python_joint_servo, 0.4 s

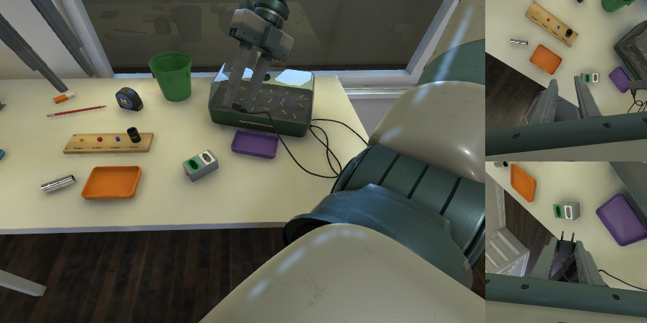R joints -8 107 9 116 142 -72 41, 413 -365 170, -8 61 -79, -39 -75 -54, 34. L joints 115 6 -76 97 106 -94 93, 496 -118 314, 19 -17 -97, -6 -99 16, 32. Torso joints 573. Camera 107 -58 493, 44 -47 -77, -73 -69 0
right.servo_j([-0.139, 1.859, 0.149, 2.030, 2.482, -1.260, 0.710])
right.gripper.move(0.034)
left.servo_j([2.013, 0.109, -1.321, 1.694, 1.843, -1.635, 1.622])
left.gripper.move(0.032)
torso.move(0.573)

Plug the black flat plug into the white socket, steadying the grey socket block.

right.servo_j([0.139, 1.679, -0.003, 2.062, 2.537, -1.195, 1.132])
right.gripper.move(0.000)
left.servo_j([2.066, 0.073, -1.267, 1.838, 1.797, -1.547, 1.800])
